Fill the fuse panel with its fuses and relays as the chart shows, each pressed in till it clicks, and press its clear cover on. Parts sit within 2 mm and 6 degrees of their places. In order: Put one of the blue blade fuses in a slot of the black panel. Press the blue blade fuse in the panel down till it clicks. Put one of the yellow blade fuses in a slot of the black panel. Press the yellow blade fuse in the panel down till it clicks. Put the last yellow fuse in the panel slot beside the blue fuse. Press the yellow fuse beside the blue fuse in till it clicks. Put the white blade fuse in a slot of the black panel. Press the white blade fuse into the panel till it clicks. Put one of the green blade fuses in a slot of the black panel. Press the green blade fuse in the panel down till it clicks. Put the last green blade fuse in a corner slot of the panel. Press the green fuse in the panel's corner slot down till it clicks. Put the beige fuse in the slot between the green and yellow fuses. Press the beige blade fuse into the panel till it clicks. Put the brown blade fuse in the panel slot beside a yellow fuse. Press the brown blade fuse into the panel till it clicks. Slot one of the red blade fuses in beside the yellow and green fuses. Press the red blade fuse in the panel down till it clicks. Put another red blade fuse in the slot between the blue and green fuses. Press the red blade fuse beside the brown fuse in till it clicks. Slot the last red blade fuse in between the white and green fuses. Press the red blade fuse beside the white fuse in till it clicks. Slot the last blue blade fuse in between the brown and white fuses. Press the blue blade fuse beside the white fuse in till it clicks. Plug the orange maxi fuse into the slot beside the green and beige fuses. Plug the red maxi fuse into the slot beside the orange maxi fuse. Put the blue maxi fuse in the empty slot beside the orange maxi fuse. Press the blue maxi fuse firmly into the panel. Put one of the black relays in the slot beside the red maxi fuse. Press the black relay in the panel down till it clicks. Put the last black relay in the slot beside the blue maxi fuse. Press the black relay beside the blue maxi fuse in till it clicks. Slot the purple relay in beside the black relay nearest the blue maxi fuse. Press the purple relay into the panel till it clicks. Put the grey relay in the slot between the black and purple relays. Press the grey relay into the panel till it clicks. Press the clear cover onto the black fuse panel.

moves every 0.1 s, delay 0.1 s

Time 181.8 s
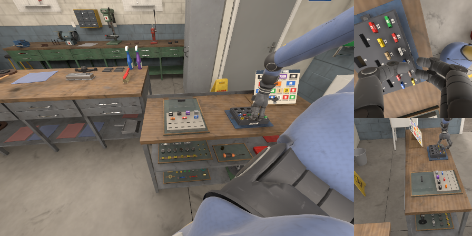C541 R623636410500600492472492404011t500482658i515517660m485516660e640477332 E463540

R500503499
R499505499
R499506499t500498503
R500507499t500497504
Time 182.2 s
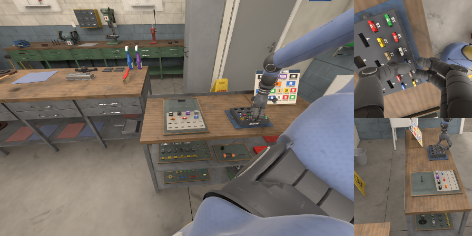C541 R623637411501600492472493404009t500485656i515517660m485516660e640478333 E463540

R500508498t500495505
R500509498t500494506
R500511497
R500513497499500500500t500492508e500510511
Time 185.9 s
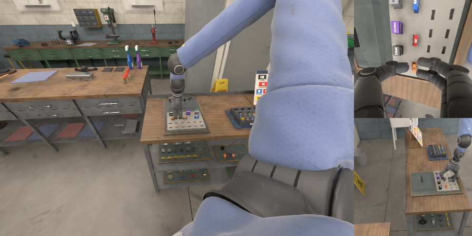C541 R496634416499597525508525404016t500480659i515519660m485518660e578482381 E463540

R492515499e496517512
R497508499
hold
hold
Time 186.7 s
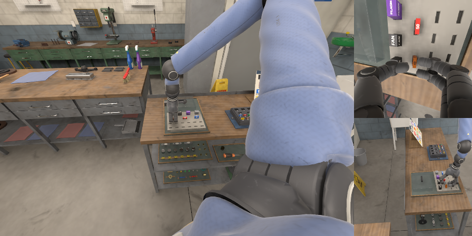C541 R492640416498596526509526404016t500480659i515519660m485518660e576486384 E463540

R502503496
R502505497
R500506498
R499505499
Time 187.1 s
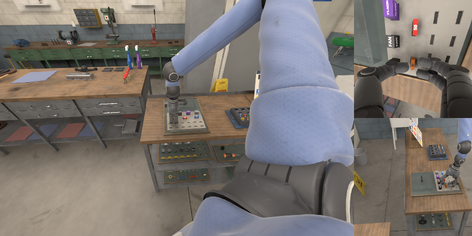C541 R493642415498596526509526404016t500480659i515519660m485518660e576487385 E463540

R499503500
R500502500
R500502500
R500501499
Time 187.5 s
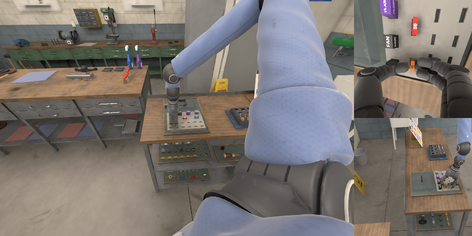C541 R493644416498596526509526404016t500480659i515519660m485518660e575488386 E463540

hold
Rt500503500i500495500m500495500
Rt500504500
Rt500504500i500494500m500494500
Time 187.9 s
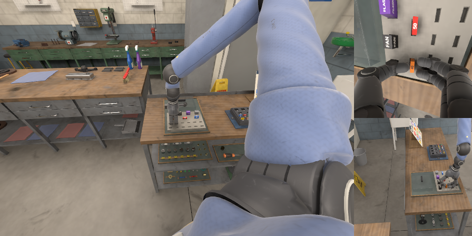C541 R493644416498596526509526404011t500482659i515516661m485515661e575489386 E463540

Rt500504500i500494500m500494500
Rt500499500i500494500m500494500
Rt500499499i500499499m500499499
R500499499t500507495i500495496m500495496
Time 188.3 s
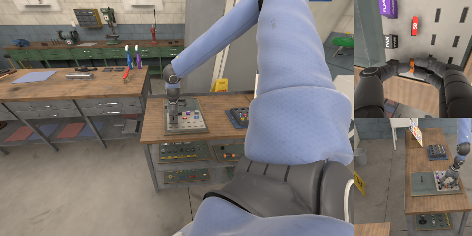C541 R493644416498596526509526404006t500482659i515511661m485511661e575489386 E463540

Rt500516491i500490493m500490493
Rt500520487i500485491m500485491
Rt500518489
Rt500519488i500484491m500484491
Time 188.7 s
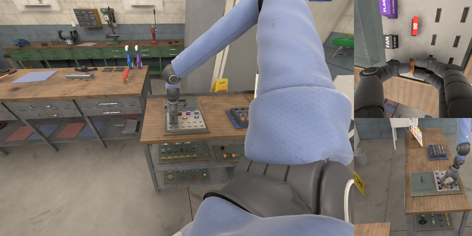C541 R493644416498596526509526404002t500485658i515510659m485510659e575489386 E463540

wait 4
R500498498
hold
hold
R500492496
R500484495
R500476495
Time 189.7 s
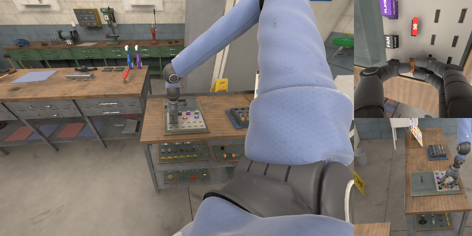C541 R493641415498596526509526404002t500485658i515510660m485510660e576487384 E463540

R501471497
R509471498499500500500
R519474501
R532484503498500500500
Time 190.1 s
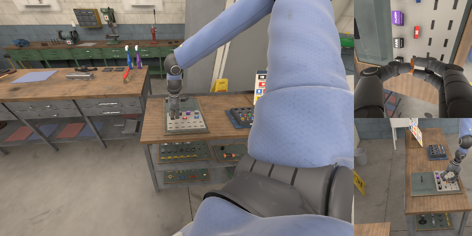C541 R497630415497597525509526404002t500485658i515510660m485510660e586482379 E463540

R544494504497500499500
R552498505497500499500
R554498506497500499500
R554498505497501499500
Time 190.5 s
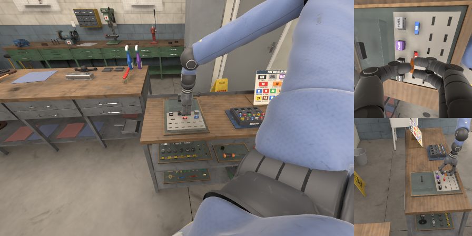C541 R518629418497598521510521403002t500485658i515510660m485510660e609488371 E463540

R553498504497501499500
R551498504498500498500
R549498504498500498500e531506477
R550498505497500499500e517485474
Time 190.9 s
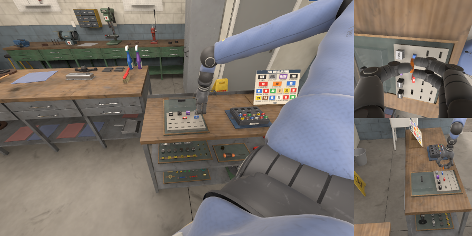C541 R537629420497599517510517402002t500485658i515510660m485510660e625495364 E463540

R554497505497500499500e516484473
R556497505497500498500
R557498505497501499500
R557498505497501499500
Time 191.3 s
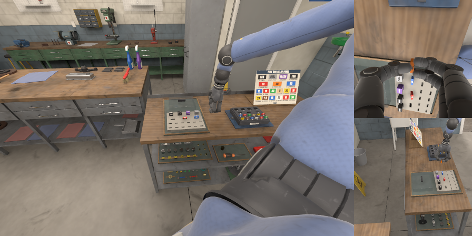C541 R564629423498599511510512401002t500485658i515510660m485510660e637491349 E463540

R556498505497500499500
R555498505497500498500e506491485
R555498505497500498500e503491488
R555497505497500499500
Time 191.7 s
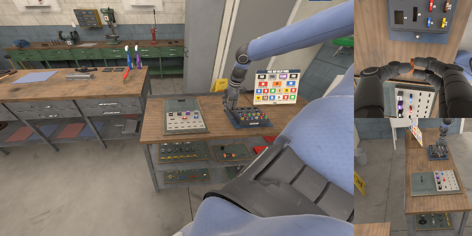C541 R585629426499600507510507401002t500485658i515510660m485510660e640488342 E463540

R556498505497500499500
R557498505497500499500
R556498505497500499500
R550498504497500499500
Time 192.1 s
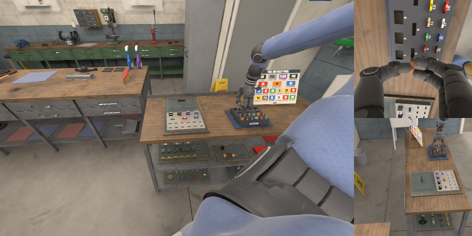C541 R609629429499600502510502401002t500485658i515510660m485510660e642485337 E463540

R543499503497500498500
R531504502
R517510501
R507510499
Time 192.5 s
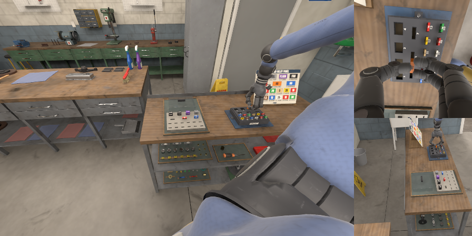C541 R626632431500600498510498401002t500485658i515510660m485510660e642486338 E463540

R502504499
hold
hold
hold
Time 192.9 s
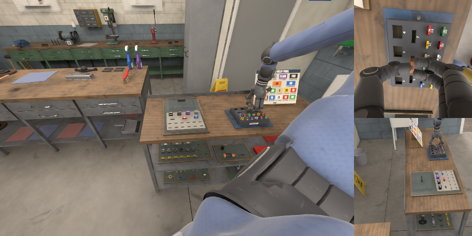C541 R627633431501600499510499401002t500485658i515510660m485510660e642486338 E463540

hold
R499499499
hold
R499498499
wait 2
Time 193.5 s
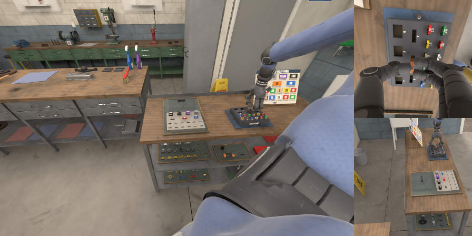C541 R627633431501600499510499401002t500485658i515510660m485510660e642486338 E463540

hold
R500502498501500501500
R500505497502500501500
R500507497
R500507498501500500500
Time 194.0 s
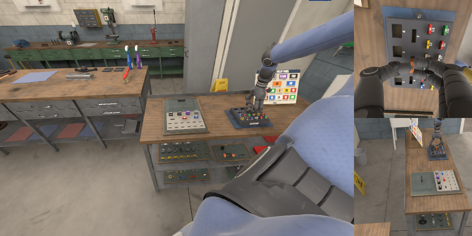C541 R627635431500600500510500401002t500485658i515510660m485510660e644488337 E463540

R499506499
R499505498
R499506498
R499508498
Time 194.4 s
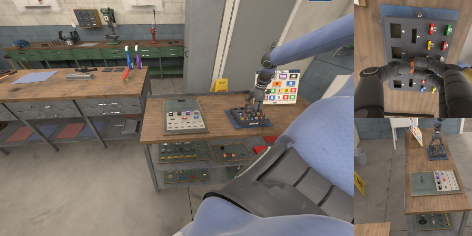C541 R627638431500600501510501401002t500485658i515510659m485510660e644489338 E463540

R500511498
R500514498
R500513498
R499513497
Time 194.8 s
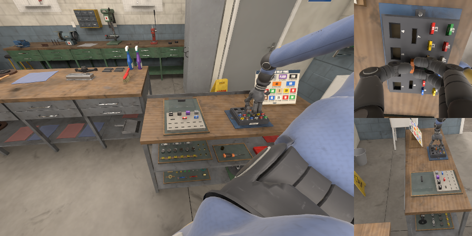C540 R627640432500600501510501401003t500485657i515511659m485510659e645491340 E463540

R499514498
hold
hold
R499506498
R499500498t500514492i500488494m500488494
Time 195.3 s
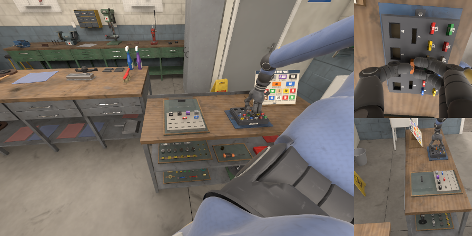C540 R627640432500600501510501401003t500485656i515511659m485510659e645491340 E463540

R499499498t500505497i500495498m500495498
Rt500499500i500501500m500501500
Rt500498500i500502500m500502500
Rt500497500i500503500m500503500
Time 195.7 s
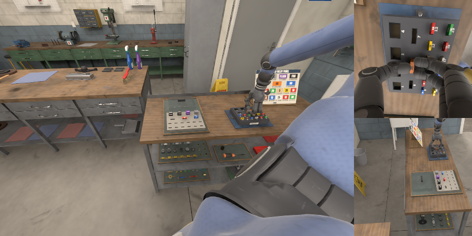C541 R627639431500600501510501401006t500483657i515512659m485512659e644490339 E463540

Rt500497500i500503500m500503500
hold
Ri500502500m500502500
Rt500501500
hold
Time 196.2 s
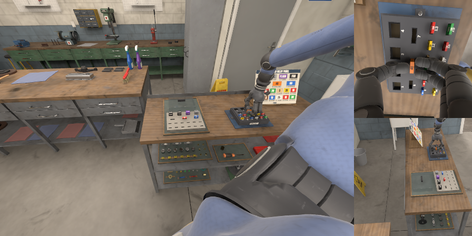C541 R627640431500600501510501401011t500481657i515514658m485514658e644490339 E463540

R500497499i500501500m500501500
R499490499m500501500
R496482498
R486477497i500502500m500502500
R474478496t500499501i500503501m500503501
